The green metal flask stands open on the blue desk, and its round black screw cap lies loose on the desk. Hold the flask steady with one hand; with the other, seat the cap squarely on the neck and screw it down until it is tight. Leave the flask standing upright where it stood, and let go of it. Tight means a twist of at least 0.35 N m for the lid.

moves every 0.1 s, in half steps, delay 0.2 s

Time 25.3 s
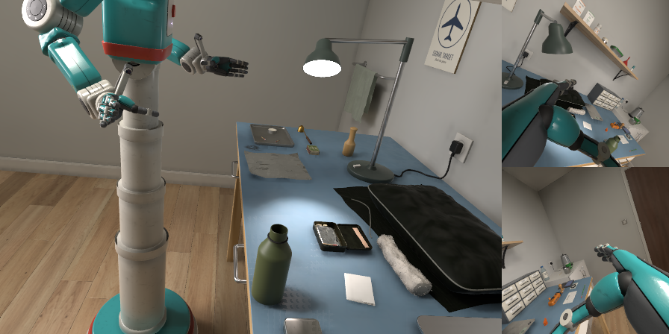C525 R461540385595509470474470408064t510475570i514587570m502588571r492588568l480583554e401513437 L486533481514496401401506486064t510525569i513411570m502412571r492412568l480417555e421523539

R592474533524448510500 L564466464514500502500
R590474517523462518500 L558468468512500503500
R585472502518474525500e554562537 L553472472510500502500
R575468485511486526500 L551472471513500501500
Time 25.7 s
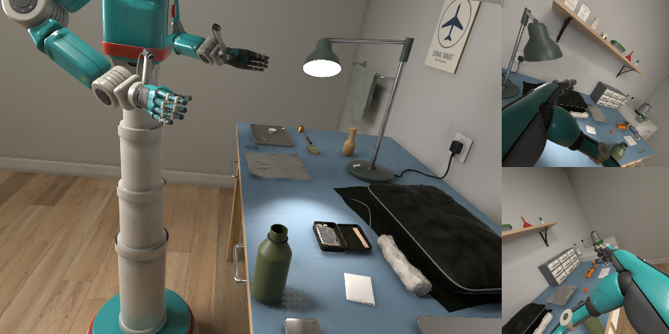C525 R480535393599511511512486402064t510475570i514587570m502588571r492588568l480583554e402511424 L499526474514506401401506486064t510525569i513411570m503412571r492412568l480417555e439524542

R564464459504508528500 L556468469513500501500
R551458439499528519500 L559466466513498501500
R533452429496538505500 L557466465513500501500
R519450437494536493500 L547470469513500501500
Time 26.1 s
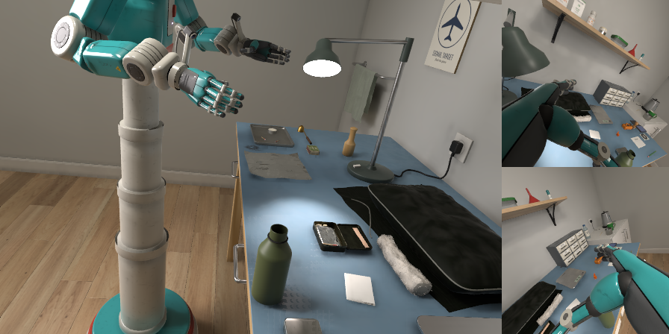C525 R497528389594527521522497403064t510475570i514587570m502588571r492588568l480583554e420526434 L511521467514515402401506487064t510525569i513411570m502412571r492412568l480417555e457520541

R509456452496532490500 L532476479508500501500
R501468470497522492500 L520484489504500500500
R498484488498510495500 L508492497
R498494499
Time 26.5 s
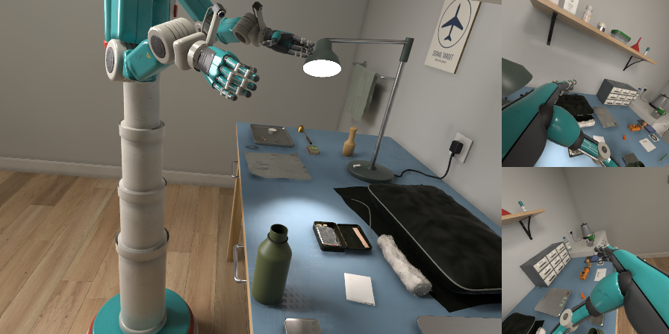C525 R503519375596526495496495400064t510475570i514587570m502588571r492588568l480583554e440531435 L522515460514523404401506487064t510525569i513411570m503412571r492412568l480417555e471514536

hold
hold
hold
hold
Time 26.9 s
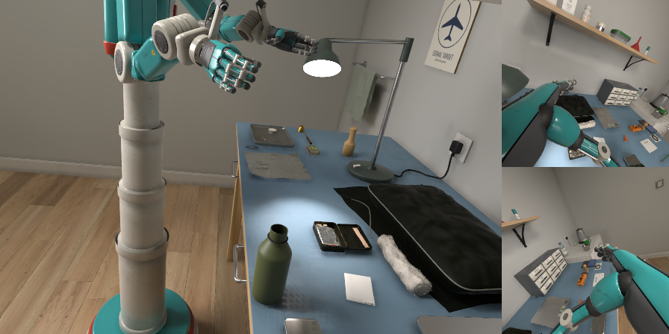C525 R503517373597524490491494401064t510475570i514587570m502588571r492588568l480583554e443531435 L524514459514524404401506487064t510525569i513411570m503412571r492412568l480417555e472513535

R498498504 L497498503
L494498504
R497498503
hold
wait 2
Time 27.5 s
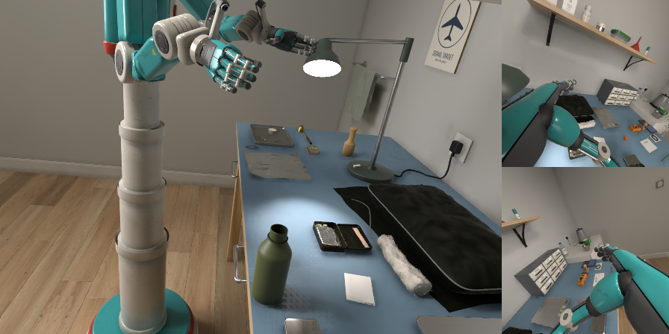C525 R503517374597524490492494401064t510475570i514587570m502588571r492588568l480583554e443531436 L523514460514524404401506487064t510525569i513411570m503412571r492412568l480417555e472513535

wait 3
R497500501 L497502501
R497506501e503508499 L497506501e501508498
R497514501e504518500 L497514501e498524495
R497522501e508526501 L497524501e494536493
R497530501e507532503 L497532501e494544493
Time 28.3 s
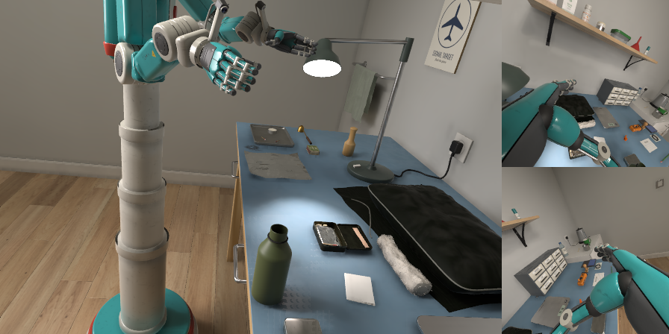C525 R503519373597524490492494401064t510475570i514587570m502588571r492588568l480583554e443532435 L524516460514524404401506487064t510525569i513411570m503412571r492412568l480417555e472515535

R497538503e506538502 L497538503e492550493
R497544503e503542503 L497544503e490554492
R497550501e503542503 L497550501e491556490
R497548501e503542503 L497548501e493552491
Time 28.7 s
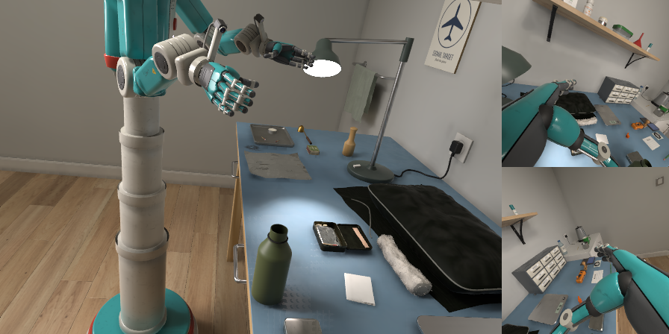C525 R503527374597524491492494401064t510475570i514587570m502588571r492588568l480583554e443540436 L523525460514524404401506487064t510525569i513411570m503412571r492412568l480417555e469526533

R497542501e504542502 L499542502e496548494
R497538501e506542500 L497540501e498546495
R497538501e506542500 L497540503e498546495
R498538504e504542500 L497538503499500502500e500546496
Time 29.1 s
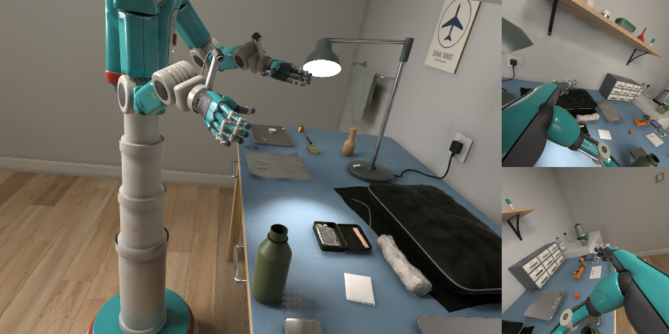C525 R503536373597524490492494401064t510475570i514587570m502588571r492588568l480583554e443547437 L524533460514524404401506487064t510525569i513411570m503412571r492412568l480417555e468535532

R498540504e504542500 L497538501e500546496
R497542501e504542502 L497542501500500500500e500546496
R497540501e504542500 L497540501e500546496
R497540501e504542500 L497540501e498548495
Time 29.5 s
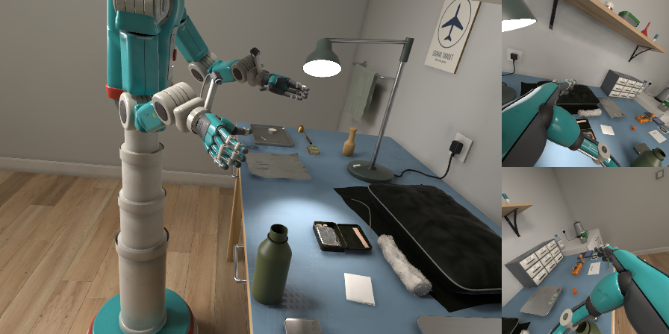C525 R503545374597524490492494401064t510475570i514587570m502588571r492588568l480583554e444556437 L524542460514524404401505487064t510525569i513411570m503412571r492412568l480417555e467545531

R497540501e504542500 L497540501e500546496
R497542501e504542502 L497542501e500546496
R497540503e504542502 L497540501e500546496
R497538501e504542500 L497538503e500546496
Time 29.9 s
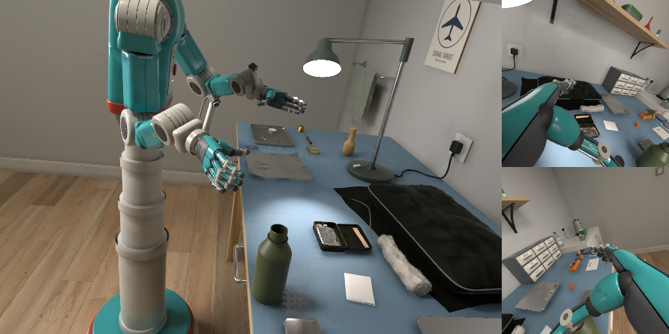C525 R503554373597524491492494401064t510475570i514587570m502588571r492588568l480583554e444566437 L524552460514524404401506487064t510525569i513411570m503412571r492412568l480417555e467555530

R497540501e504542500 L498540504e500546496
R499542502e504542502 L497544501e498546495
R499538502e504542500 L497540501e500546496
R497538501e504542500 L497538501e500546496
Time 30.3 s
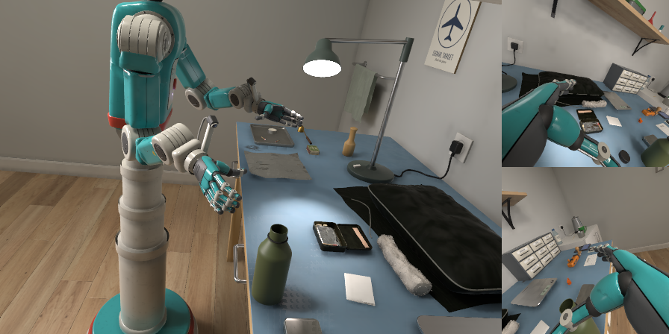C525 R503563373597524490492494401064t510475570i514587570m502588571r492588568l480583554e444575437 L524561460514524404401506487064t510525569i513411570m503412571r492412568l480417555e466566530

R497540501e504542502 L497540501e500546496
R497540501e504542502 L497540501e500546496
R497538503e504542500 L497538501e500546496
R497538503e504542500 L499540502e498546495
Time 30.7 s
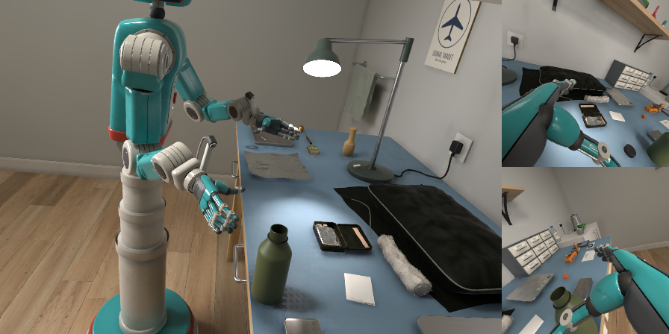C525 R503572373597524490492494401064t510475570i514587570m502588571r492588568l480583554e445584437 L523570460514524404401506487064t510525569i513411570m503412571r492412568l480417555e465576529

R497538501e504542500 L498540504e498546495
R499540502e504542500 L497540503e498546495
R499540502e504542500 L497540501e499548493
R497540501e504542500 L497540501e497548490
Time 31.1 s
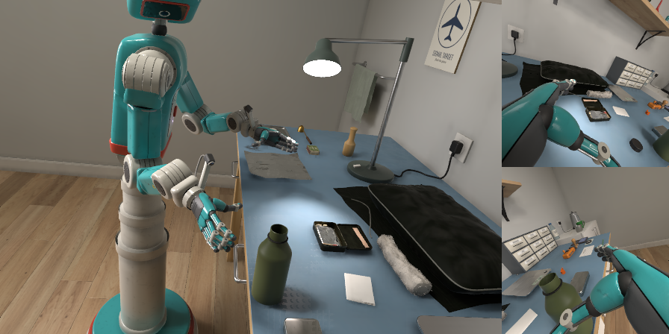C525 R503581374597524490492494401064t510475570i514587570m502588571r492588568l480583554e445593437 L524579460514524404401506487064t510525569i513411570m503412571r492412568l480417555e465586528

R497536501e504542500 L497534501e499546491
R497528501e507542499 L497528501e501544492
R497520501e507532499 L497520501e501536492
R497512501e504518500 L497512501e497522490
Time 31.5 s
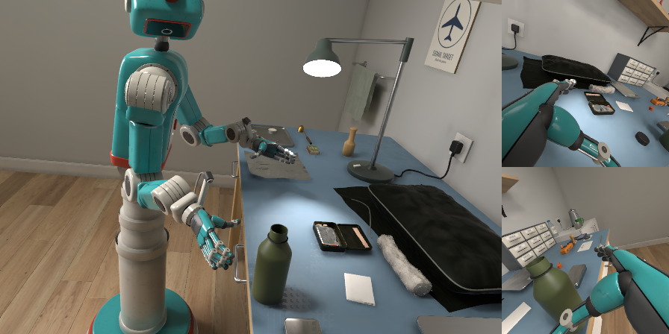C525 R503589374597524490492494401064t510475570i514587570m502588571r492588568l480583554e445602437 L523587460514524404401506487064t510525569i513411570m503412571r492412568l480417555e464597526

Le497508492
hold
hold
hold
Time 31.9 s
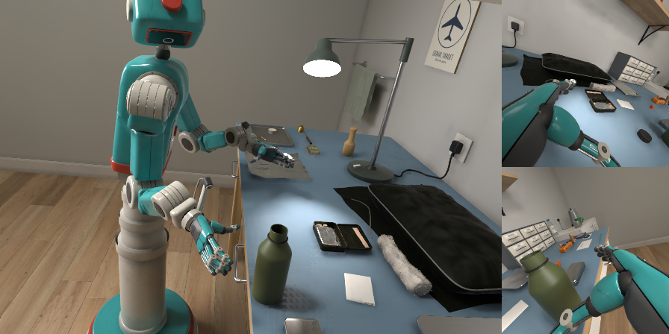C525 R503592373597524490492494401064t510475570i514587570m502588571r492588568l480583554e446606437 L523589460514524404401506487064t510525569i513411570m503412571r492412568l480417555e463602524

hold
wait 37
R514502502e509500495
R530508499e515500491
R544514498
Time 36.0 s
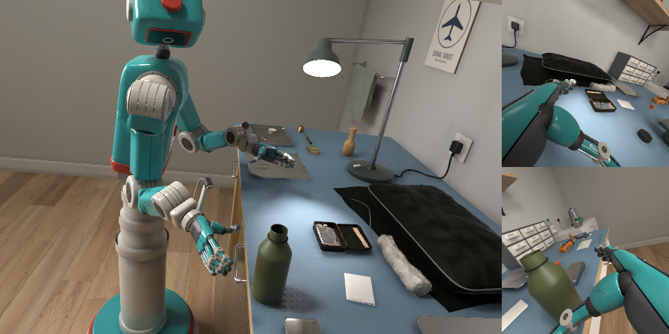C525 R504592373597524490492494401064t510475570i514587570m502588571r492588568l480583554e446606437 L523589460514524404401506487064t510525569i513411570m503412571r492412568l480417555e463602524

R551516497
R553516498
R548514500
R534508501
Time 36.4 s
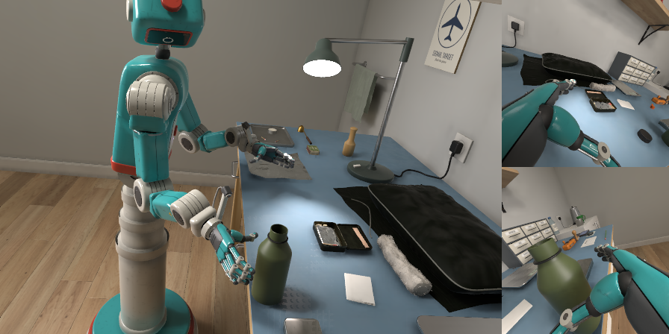C525 R514595373597524491492494401064t510475570i514587570m502588571r492588568l480583554e451606435 L524589460514524404401506487064t510525569i513411570m503412571r492412568l480417555e463602524

R522504500
R515504500
R511502500
R504500500
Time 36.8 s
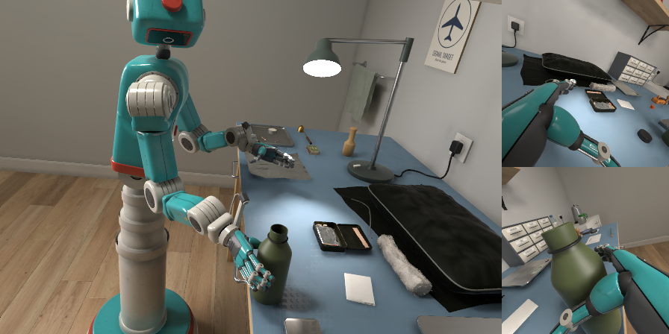C525 R521597372597524490492494401064t510475570i514587570m502588571r492588568l480583554e458605435 L523589460514524404401506487064t510525569i513411570m503412571r492412568l480417555e463602524

hold
hold
Rt500502503i500494505m500494505r500494505l501496505
Rt500508508i500488509m500488509r500488509l502491510
Rt500511508i500488509m500487509r500488508
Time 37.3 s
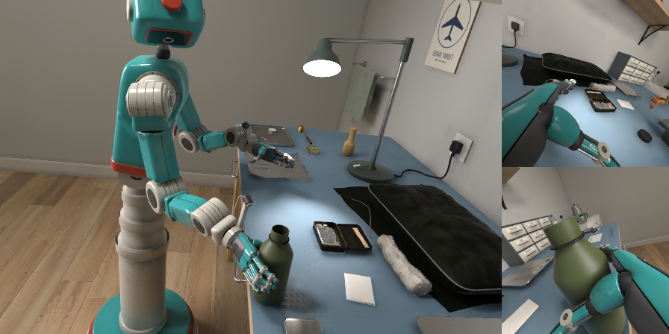C525 R523598372597524491492494401064t510475570i514587570m502588571r492588569l480583554e459605435 L523589460514524404401506487064t510525569i513411570m503412571r492412568l480417555e463602524

Rt500509505i500493504m500493504r500493504l501492507
Rt500511505i500491504m500493503r500494503l500492506
Rt500509504i500492504m500494503r500495503
Ri500495502r500495503
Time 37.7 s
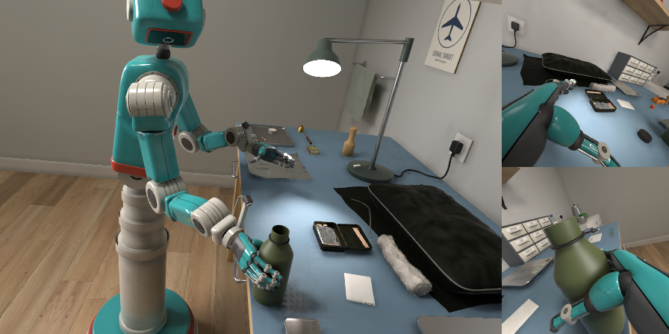C525 R523598372597524490492494401064t510485578i514576579m503576580r492576577l481574564e459605435 L523589460514524404401506487064t510525569i513411570m503412571r492412568l480417555e463602524

Rt500510503m500498500r500494501l500497501
Rt501531502i500487502m500494500
Rt503548494i500476502m500489500
Rt503548489i499471501m500488500
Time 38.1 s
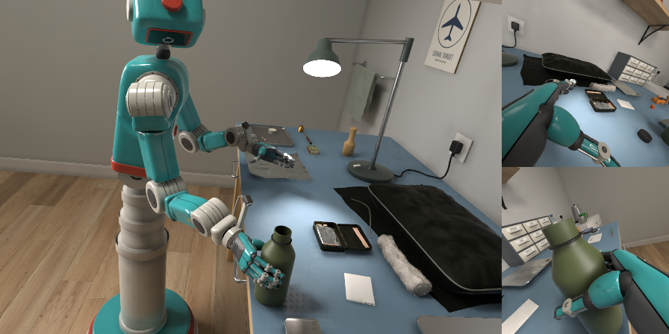C525 R523598372597524491492494401064t510493582i514570581m503570583r492570580l481567568e459605435 L523589460514524404401506487064t510525569i513411570m503412571r492412568l480417555e463602524

Rt503544488i499468500m500487500r500499501
Rt503541489i499470500m500488499r500498501
Rt503543488i499470500m500488500
Rm500487500r500498500
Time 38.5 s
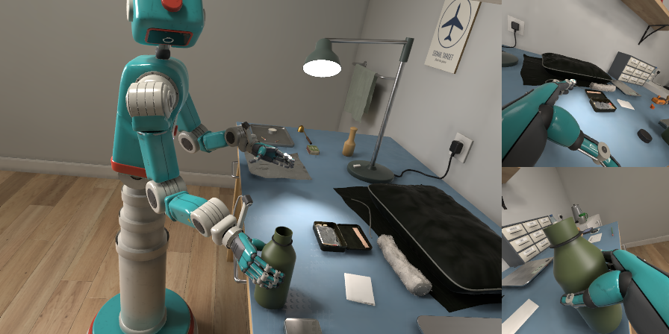C525 R523598372597524491492494401053t510504584i514568581m503567582r492568580l481566568e459605435 L523589460514524404401506487064t510525569i513411570m503412571r492412568l480417555e463602524

Rr500491501
Ri500470500
hold
Rt503544487r501494501
hold
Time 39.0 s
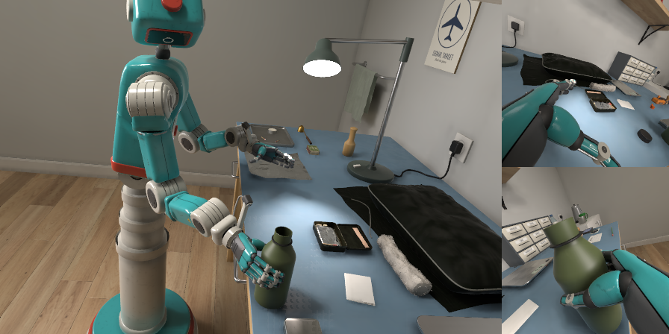C525 R523598372597524490492494401053t510504583i514567581m502566583r491566581l481566568e459605435 L523589460514524404401506487064t510525569i513411570m503412571r492412568l480417555e463602524

hold
Rr500492501
hold
hold
hold
hold
hold
hold
hold
hold
hold
hold
hold
Rt503543488
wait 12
Ri499469499m501487500
hold
hold
hold
hold
hold
hold
Re489502489
Re474502474
Re466500467
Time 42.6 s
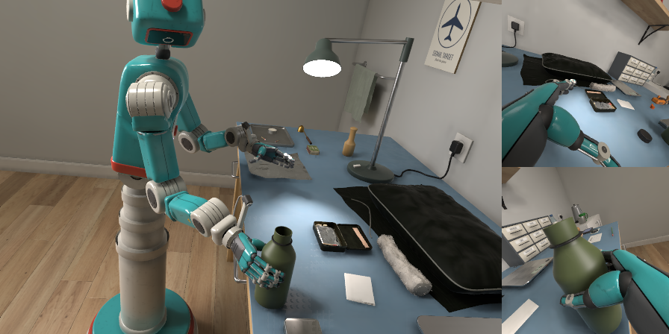C525 R523598372597524491492494401053t510504583i514566581m503566583r492566581l481566568e458605434 L523589460514524404401506487064t510525569i513411570m503412571r492412568l480417555e463602524

Re466496462
Re468494461
Re470492462
R499490502
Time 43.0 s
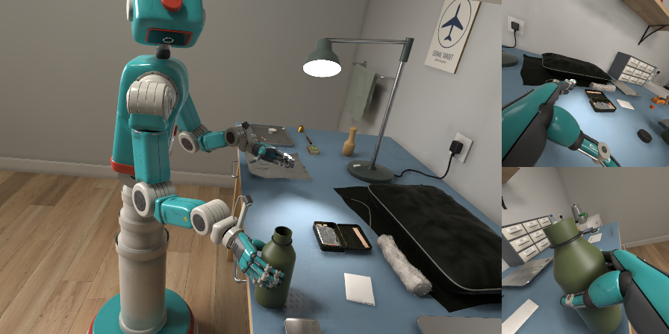C525 R523598372597524490492494401053t510503583i514566581m503566583r492566581l481566568e452605428 L523589460514524404401506487064t510525569i513411570m503412571r492412568l480417555e463602524

R499478502e495494481
R499466513
R499460528
R502470553t504544487i499470499m500487500e505506519
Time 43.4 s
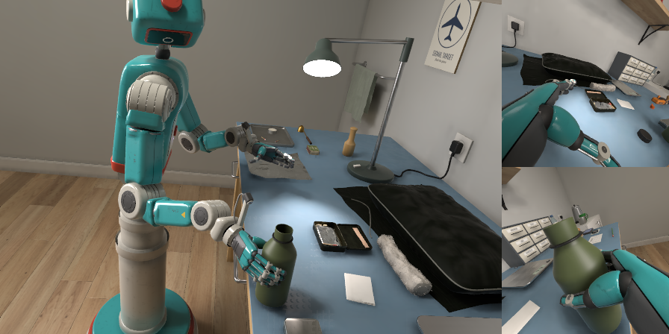C525 R523596372597524490492494401053t510503583i514566581m503566583r492566581l481566568e448604422 L523589460514524404401506487064t510525569i513411570m503412571r492412568l480417555e463602524

R506486576e497508529
R507496589500502500500e494508532
R507498594e493506527
R505500593500502500500e495504524
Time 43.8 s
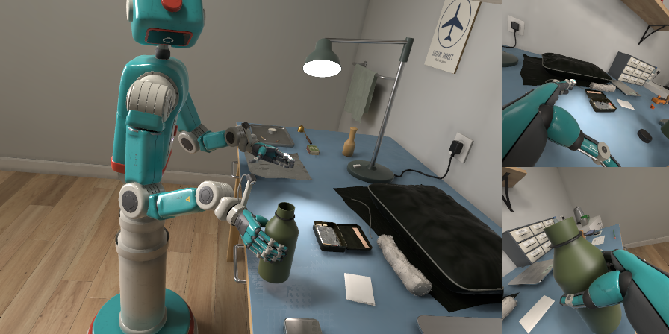C525 R524590382597524490492494401053t510503583i513566581m503565583r492565581l481566568e447605426 L523589460514524404401506487064t510525569i513411570m503412571r492412568l480417555e463602524

R506500591e501504520
R508500592e507502514
R508498592498502499500e514502508
R508498592e522500505
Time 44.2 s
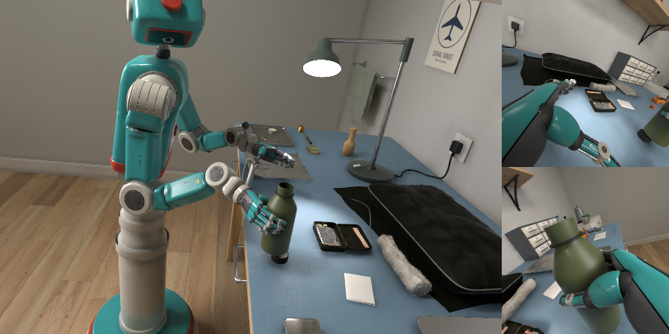C525 R526591405596524489490494401053t511503583i513566581m503565583r492565581l481566568e446606432 L523589460514524404401506487064t510525569i513411570m503412571r492412568l480417555e463602524

R506500591e531500504
R506506587500500500500e533500505
R504512575e532498506
R502522548500500500500e523496496
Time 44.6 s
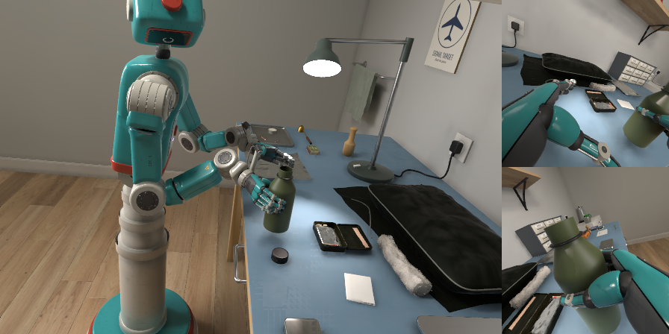C525 R527591422596524487488494401053t511503583i513566581m503565583r492565581l481566568e450606433 L523589460514524404401506487064t510525569i513411570m503412571r492412568l480417555e463602524

R501530520e513496484 L497498501
R498528504t502544487m500488500e506498485
R498520499e500498494
Re503500499
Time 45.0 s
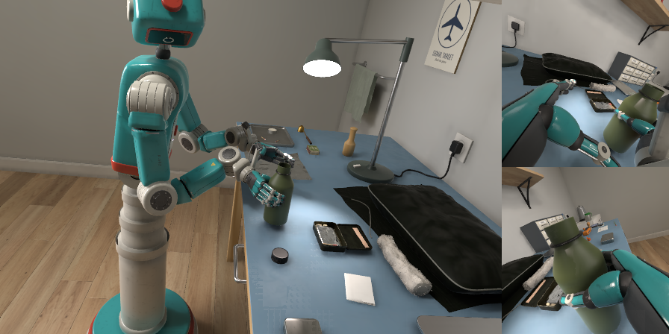C525 R528596433596524487488494401053t511503583i513566581m503565583r492565581l481566568e454606431 L523589460514524404401506487064t510525569i513411570m503412571r492412568l480417555e463602524

Rt502541489i500473500m501489500r501494501
Rt500519499i500488502m500495500r500497500
R499498502t499500500i499500500m500501500r500501500
Rt499498500i499502500m500503500r500503500l500503499
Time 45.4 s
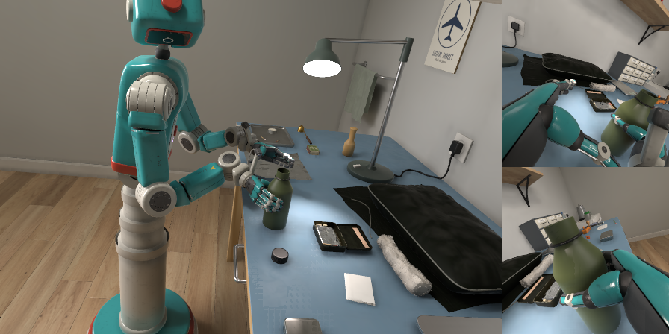C525 R528598432596524487488494401053t511503583i513566581m503565583r492565581l481566568e454606431 L523589460514524404401506487064t510525569i513411570m503412571r492412568l480417555e463602524

R497496501t500497500i499504500m500505500r500505499l500505497
Rt500490497i500509497m500509497r500508497l500507495
Rt500488495i501506497m500506497r500506498
Rt500489495m500503498r500504498l500502499
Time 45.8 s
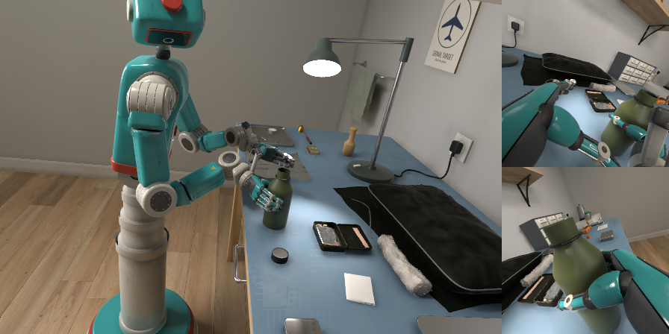C525 R528598433596524487488494401062t510498583i513571581m503569583r492568581l481569567e454606431 L523589460514524404401506487064t510525569i513411570m503412571r492412568l480417555e463602524

Rt500495498i501500500m500501499r500502499
Rt500494497i500504497m500506496r500507495l500504497
Rt499495497r500506496
hold
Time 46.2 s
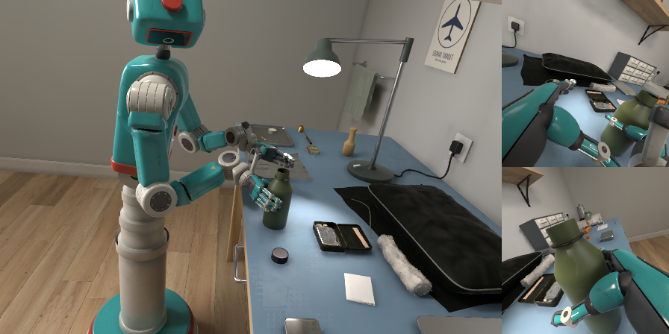C525 R528598433596524487488494401064t510487578i514577578m503574580r492575578l481574564e454606431 L523589460514524404401506487064t510525569i513411570m503412571r492412568l480417555e463602524

Rt500498498m500503498r500503498l500502498
R490498503t500498499i500501499l500502498
R477494504t500498498i500502498m500503498r500503498l500502498
R465490505t500497498i500503498l500502498
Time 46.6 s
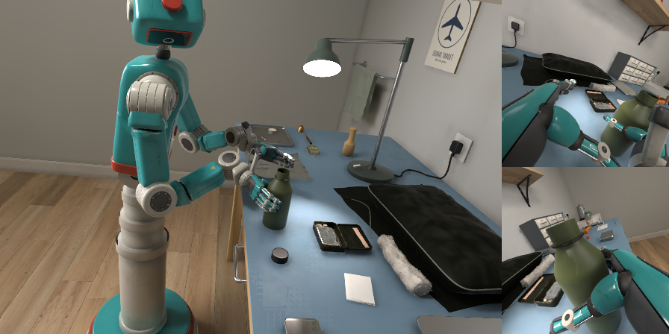C525 R528598433596524487488494401064t510482575i514580575m503581576r492581574l481578560e454606431 L523589460514524404401506487064t510525569i513411570m503412571r492412568l480417555e463602524

R457490506m500502498r500502498l499502498
R449488508t500497498i500503498m500503498r500503498l499503497
R443484507
R443482507t500497496i500504497m500504497r500504497l499502497e465496495
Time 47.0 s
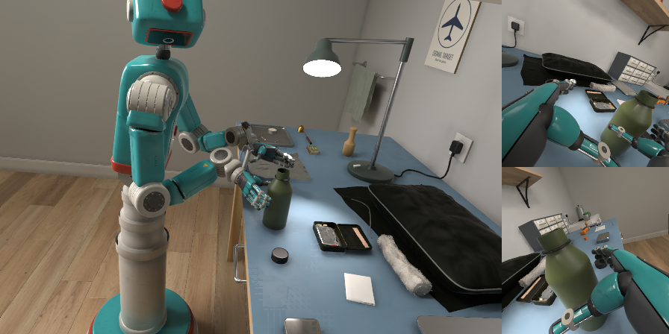C525 R522596434596524487488494401064t510479573i514583573m503583574r492584572l481580558e449606430 L523589460514524404401506487064t510525569i513411570m503412571r492412568l480417555e463602524

R448482507e470494494
R465486505t500499498e482496497
R484492502
hold
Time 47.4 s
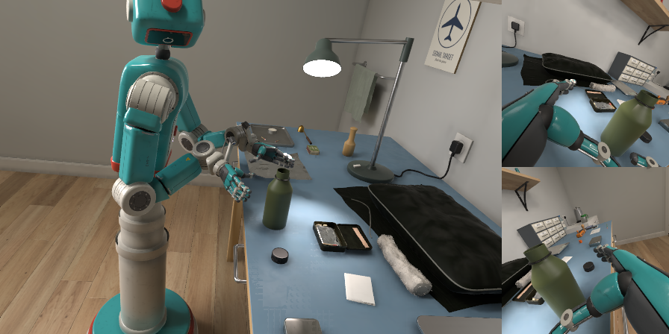C525 R510593435596524487488494401064t510476570i514587570m503588571r492588569l480582556e440605429 L523589460514524404401506487064t510525569i513411570m503412571r492412568l480417555e463602524

hold
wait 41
Rt500500501i500499501
Rt501504504i501495505m500497503r500492505l500500501
Rt501509508i502488509m501491507r500466508l501487510
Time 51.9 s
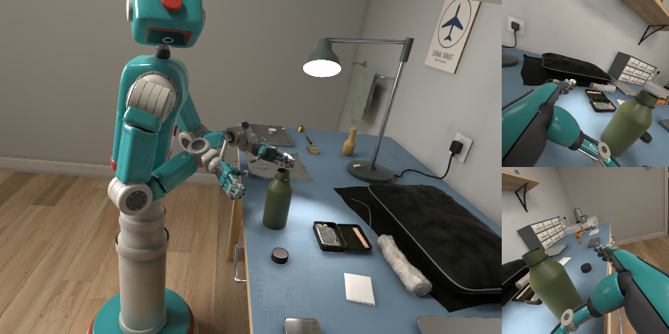C525 R509592435596524487488494401064t510475569i514588570m502588571r492589568l479583555e439605429 L523589460514524404401506487064t510525569i513411570m503412571r492412568l480417555e463602524

Rt501513510i502485510m501485510r501444491l504459512
Rt500513508i501487507m501485509r502450474l506447492
Rr502474469l505460474
Rm501495502l503483476
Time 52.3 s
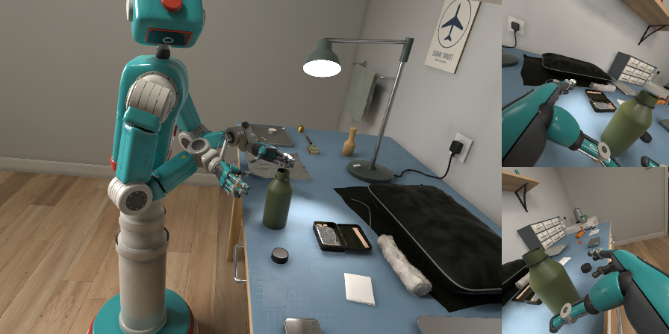C525 R509592435596524487488494401064t511486579i516575580m503577579r492541570l482554569e439605429 L523589460514524404401506487064t510525569i513411570m503412571r492412568l480417555e463602524

Rl501497487
Rl500500497
Rl500500499
Rl500500499
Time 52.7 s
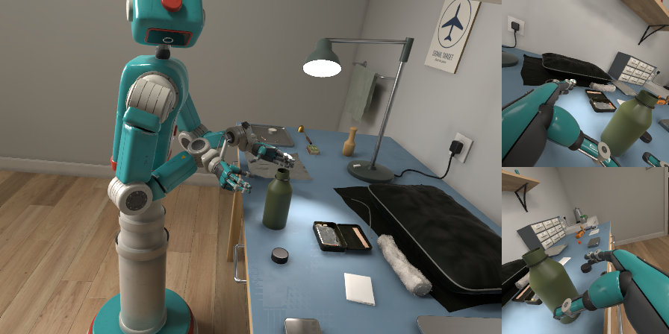C525 R509592435596524487488494401064t510492581i516570582m504570582r493527544l486526541e439605429 L523589460514524404401506487064t510525569i513411570m503412571r492412568l480417555e463602524

hold
L494500500502500501500
Rl500500499 L483500495506498500500e501498507
L464500492510496502500e500496517
L450498495510492502500e498494525
L444492501506486500500e497494529
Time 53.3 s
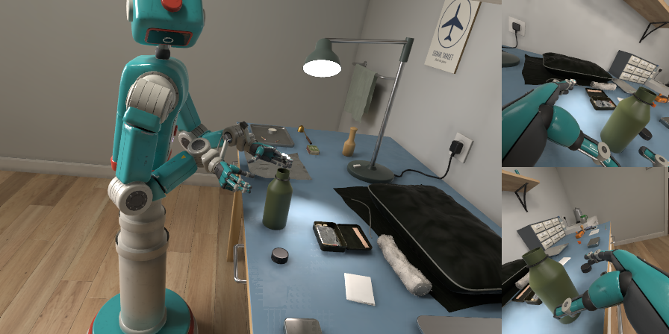C525 R509592435596524487488494401064t510492581i516570582m504570582r493527544l486525540e439605429 L521589459515527405401506486064t510525569i513411570m503412571r492412568l480417555e463602525

L443484507497482497500e497494529
L452478513491482496500e498494527
L464478514488486497500e499494519
L480486507492492499500e498496510
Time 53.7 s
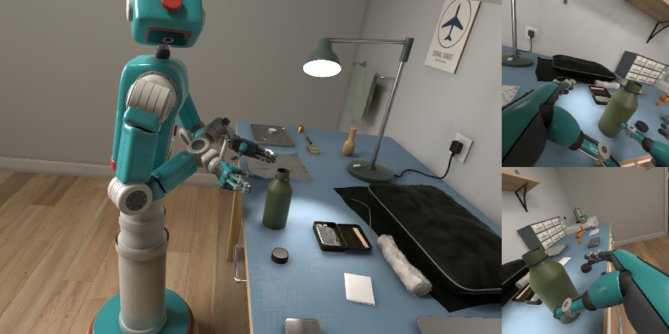C525 R509592435596524487488494401064t510492581i516570582m504570582r493527544l486525539e439605429 L510587460525529408403506476064t510525569i513411570m503412571r492412568l480417555e462601530

Le501498503
hold
hold
hold
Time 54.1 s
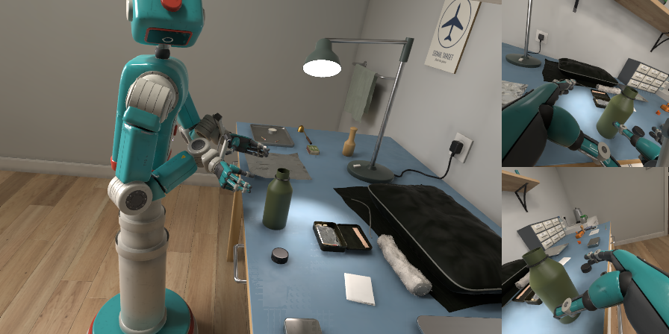C525 R509592435596524487488494401064t510492581i516570582m504570582r493527544l486525539e439605429 L507585461530524408405506471064t510525569i513411570m503412571r492412568l480417555e462600533

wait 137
R499508476501494498500t500501500i500499500m500499500
R501516449503488497500i500497501
R501522427504482495500t500503501m500497500
R504524415504478495500t499503501i500497501m500499501 L499500497
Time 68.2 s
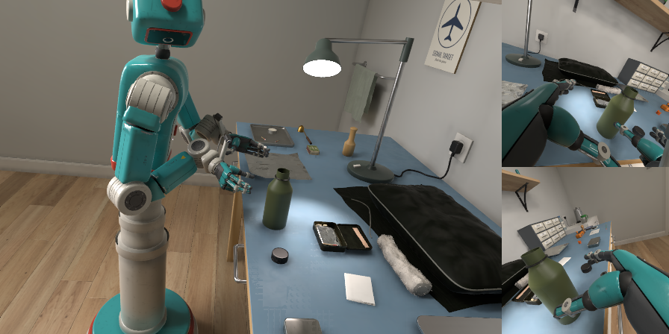C525 R509593432597524490491494401064t510493581i516569582m504569582r493527544l486525539e437603422 L507585461530524408405506471064t510525569i513411570m503412571r492412568l480417555e462600533

R506524412503474499500t500511502i500494501m500495501r500500499e461434415 L505502493
R509522415500468504500t500503500i500497500m500497500e459436440 L511504489
R514516424493460517500t500515501i500493501m500492500l501500499e470434447 L519508486
R519508432485452526500t500497499i500501500m500499500l501500500e490430444 L523512481
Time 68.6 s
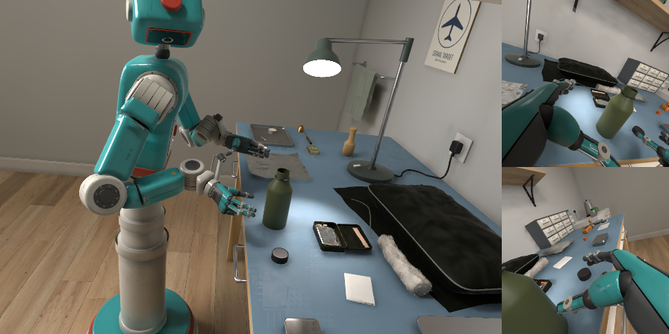C525 R510599414597522508509497400055t510499583i516564583m504566583r493527544l486525539e428589405 L508586460530524408405506471064t510525569i513411570m503412571r492412568l480417555e463600531

R524500445478448532500m500501500e511426442 L526512478
R524496456475448535500t500493499m500502500e530418441 L526512478
R525496460472450536500i500501499e546410445 L526512478
R525496465475452535500e559410455 L524512479
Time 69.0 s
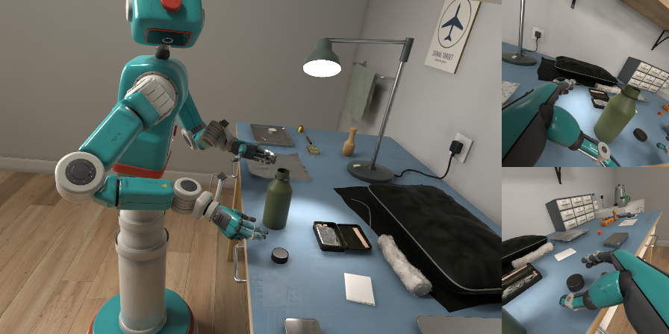C525 R515601401582544537545491411054t510500583i516563583m504563583r493527543l486525539e429573392 L513588455530524408405506471064t510525569i513411570m503412571r492412568l480417555e466601527

R521496476482462527500t500509501i500498501m500496500e550438473 L517508485
R514496486488474519500t500501500i500499500m500500499e533470488 L510506491
R509496489488480513500i500499500m500501500e522486494 L509504495501500498500
R508496486490480513500t500496499i500501499m500502500e523496496 L507502492
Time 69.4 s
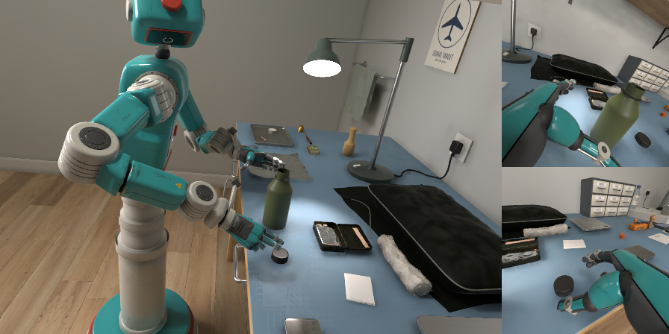C525 R519602395557566550571492430054t510500583i516564583m504563583r493527543l486525539e437560386 L518590451530524408405506471064t510525569i513411570m503412571r492412568l480417555e467600523

R508498486490480515500e526492495 L507504492
R510498485487476516500e532490496 L510504491
R513500484485470520500e538496498 L513504490
R511496489490476515500 L507504494
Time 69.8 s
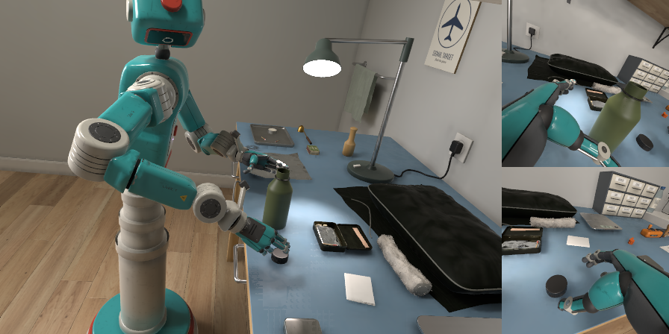C525 R521601392542575551581495441055t510499582i516563583m504564583r493527543l486525539e441558385 L520592449530525408405506471064t510525569i513411570m503412571r492412568l480417555e468600521

hold
L497498501
hold
hold
